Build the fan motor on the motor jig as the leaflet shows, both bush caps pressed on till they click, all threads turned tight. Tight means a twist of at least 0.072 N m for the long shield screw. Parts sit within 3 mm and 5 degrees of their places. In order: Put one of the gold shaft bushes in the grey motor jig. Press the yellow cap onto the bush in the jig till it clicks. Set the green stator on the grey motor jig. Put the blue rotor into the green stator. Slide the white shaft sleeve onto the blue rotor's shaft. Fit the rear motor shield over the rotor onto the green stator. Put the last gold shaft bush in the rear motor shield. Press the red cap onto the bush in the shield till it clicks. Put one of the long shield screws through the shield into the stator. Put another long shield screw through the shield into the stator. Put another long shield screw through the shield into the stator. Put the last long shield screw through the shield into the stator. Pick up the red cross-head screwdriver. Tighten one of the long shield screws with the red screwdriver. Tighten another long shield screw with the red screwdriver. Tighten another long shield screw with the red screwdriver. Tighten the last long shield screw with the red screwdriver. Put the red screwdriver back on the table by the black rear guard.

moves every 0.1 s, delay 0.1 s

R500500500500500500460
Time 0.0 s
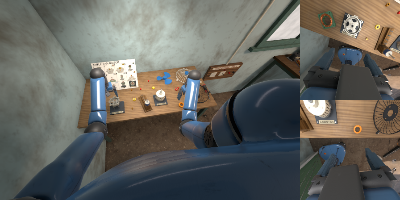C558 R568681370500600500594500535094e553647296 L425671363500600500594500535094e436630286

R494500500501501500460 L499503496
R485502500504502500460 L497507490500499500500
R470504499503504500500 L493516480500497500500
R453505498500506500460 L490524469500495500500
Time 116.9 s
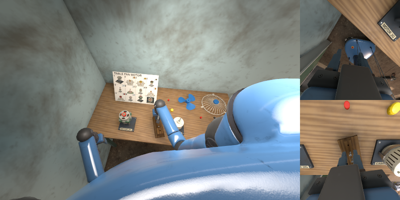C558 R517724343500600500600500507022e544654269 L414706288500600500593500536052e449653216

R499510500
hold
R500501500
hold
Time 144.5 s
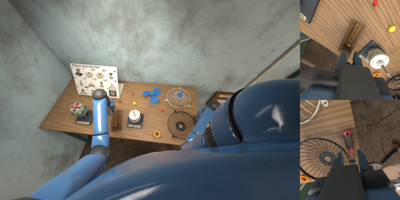C558 R599706332500600505598500482046e549654267 L428688338500600500592500539022e440646261

L499535499
L499532500500499500500
L500522500
L500512500
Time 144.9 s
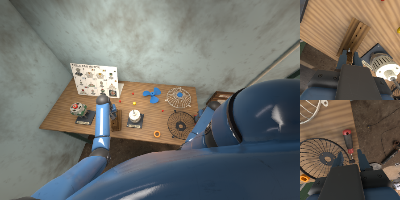C558 R599706332500600505598500482046e550654267 L428701338500600500592500539022e440647259

L500506499
L500503499
hold
L500500500
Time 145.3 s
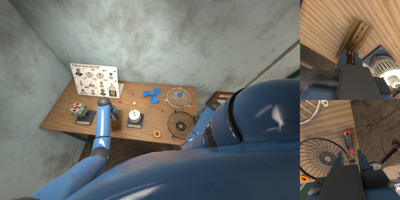C558 R599706332500600505598500482046e549654267 L428706338500600500592500540022e440647259

hold
hold
L500502500
L500505500
L500508500
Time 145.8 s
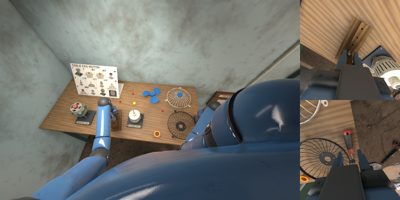C558 R599706332500600505598500482046e549654267 L428707338500600500592500540022e440647259

L500510500
L500509499500501500500
L499506499
hold
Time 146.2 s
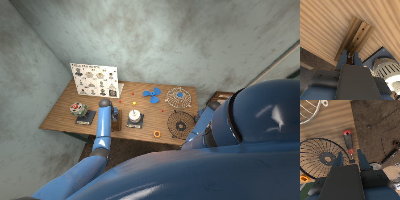C558 R599706332500600505598500482046e549654267 L428711338500600500592500539022e440647259

L500500500
L500500500500500500478
hold
hold
hold
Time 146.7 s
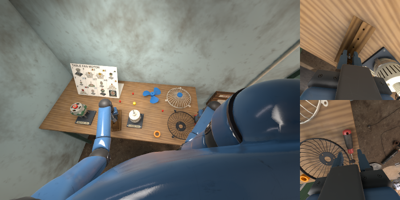C558 R599706332500600505598500482046e549654267 L427712338500600500592500539020e440647259

hold
hold
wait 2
L500492500
L500483500
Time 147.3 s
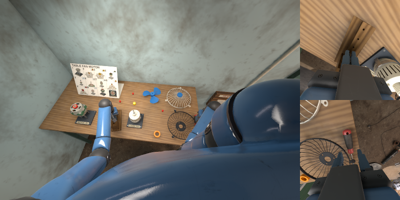C558 R599706332500600505598500482046e549654267 L427711338500600500592500539008e440647259

L500472500
L500463499
L499459500500502500500
L496461500500505499500
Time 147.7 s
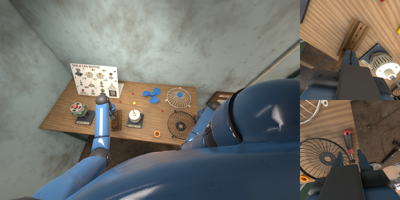C558 R599706332500600505598500482046e549654267 L427698338500600500592500539008e440647259

L490469500500512499500
L484478500500520500500
L480485500499526500500
L476490500500530500500
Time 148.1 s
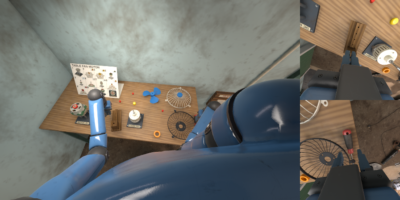C558 R599706332500600505598500482046e549654267 L423686338501600500598499521008e438646261

L475492500500531500500
L476492500500531501500
L476493500500532501500
L476493500500532500500
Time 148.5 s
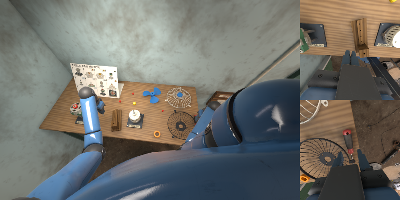C558 R599706332500600505598500482046e550654267 L411682338500600500595500469008e434644264

L476492500500532500500
L476492500501532501500
L475492500501532501500
L475492500501532501500
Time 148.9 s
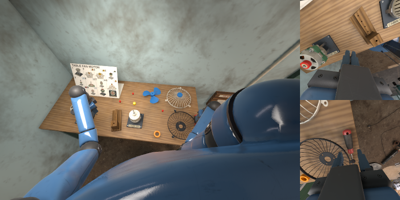C558 R599706332500600505598500482046e549654267 L402679338500600500573500432008e429643266

L476492500501532501500
L476492501501532501500
L476492500500532501500
L476492500500532501500
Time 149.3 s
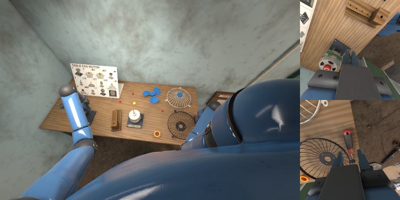C558 R599706332500600505598500482046e549654267 L389675338500600502526502403008e424640268

L476492500500532501500
L476492500500531501500
L475492500500531501500
L476492500500532501500
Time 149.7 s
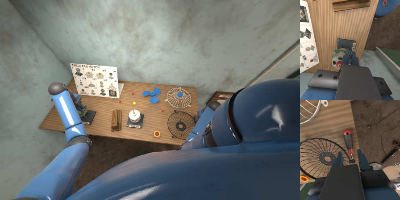C558 R599706332500600505598500482046e549654267 L380672338499600502484502401008e418637271

L478495499499530500500
L481500499498525499500
L487509499499518500500
L493516500500510500500
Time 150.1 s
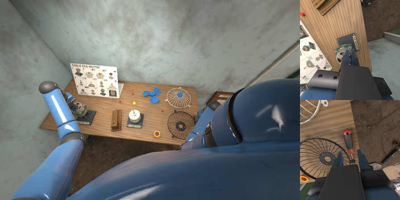C558 R599706332500600505598500482046e550654267 L369670338501600500440500420008e412632274

L497515500500504500500
L499510500
L501506500
L501503500
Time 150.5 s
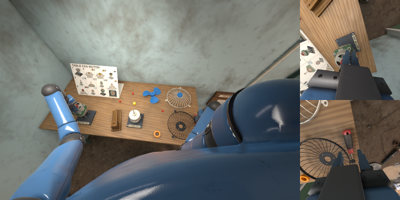C558 R599706332500600505598500482046e549654267 L368676338500600500435500424008e412633273

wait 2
L500500500
hold
L500500500500501500500
hold
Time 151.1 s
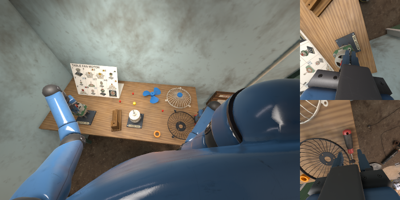C558 R599706332500600505598500482046e549654267 L368677338500600500435500424008e412633273

hold
hold
L501501499
L502503499501500500500
L501505500
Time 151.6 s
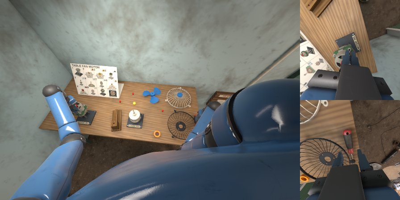C558 R599706332500600505598500482046e549654267 L368678338500600500434500424008e412633273

L500505500
L500505500
L500506500
L500505500
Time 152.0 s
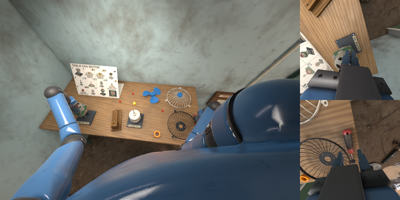C558 R599706332500600505598500482046e549654267 L369680338500600501434501424008e413634272

L500505500
L500505500
L500505499
L500505499
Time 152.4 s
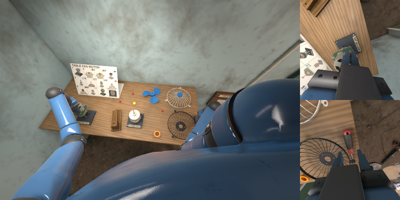C558 R599706332500600505598500482046e549654267 L369682338500600501434501424008e413634272

L500506500
L500506500
L500505500
L500505500
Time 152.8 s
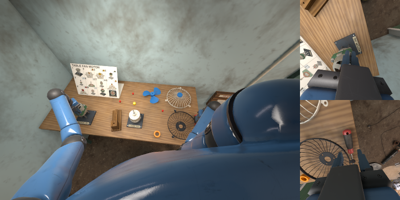C558 R599706332500600505598500482046e549654267 L368685338500600501434501424008e413634272

L500505500
L500505500
L500505499
L500505499
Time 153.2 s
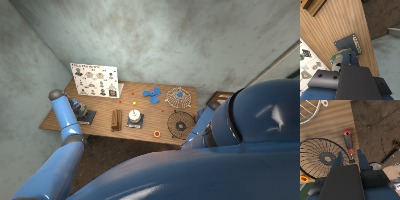C558 R599706332500600505598500482046e549654267 L368687338500600501434501424008e413634272

L500505500
hold
L500500500
hold
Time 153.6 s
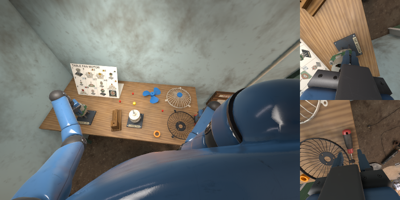C558 R599706332500600505598501482046e549654267 L368688339500600501434501424008e413634272

hold
hold
hold
hold
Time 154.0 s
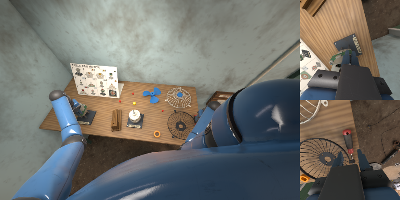C558 R599706332500600505598500482046e549654267 L368688338500600501434501424008e413634272

L499500500500500499510
L499500500500500499508
hold
hold
